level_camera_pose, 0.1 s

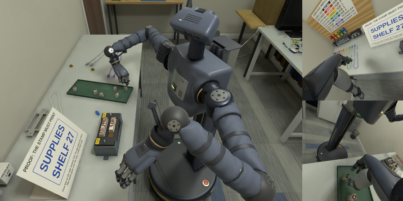R -179 807 1061, 0 100 -1, 70 0 -72, 14, tips 15 27 124, 15 67 126, 6 44 74, -10 40 66, -21 39 60. L -43 576 314, 0 100 0, 91 0 41, 96, tips 15 12 123, 21 -106 124, 4 -106 125, -12 -107 122, -28 -104 102. Base. Camera 1690, 0 67 74, 100 0 0
R455702515500600499570500428014t500500500i500500500m500500500r500500500l500500500 L489644329500600500591500541096t500500500i500500500m500500500r500500500l500500500 B500500500

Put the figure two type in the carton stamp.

L490644329
